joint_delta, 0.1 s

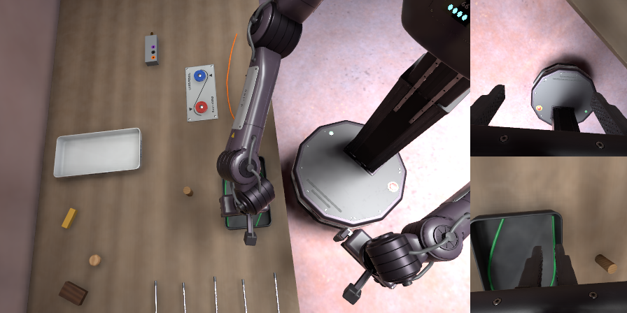R joints 34 16 -51 62 -48 -63 33, 544 -129 887, 22 -17 -96, 79 -55 28, 15. L joints -6 -2 -7 104 -14 -99 21, 415 155 972, 0 0 -100, 0 -100 0, 110. Torso joints 945. Base. Camera 574 11 1759, -15 -28 -95, -73 68 -9

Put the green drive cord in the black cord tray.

R483498584564392430544500 B500500500
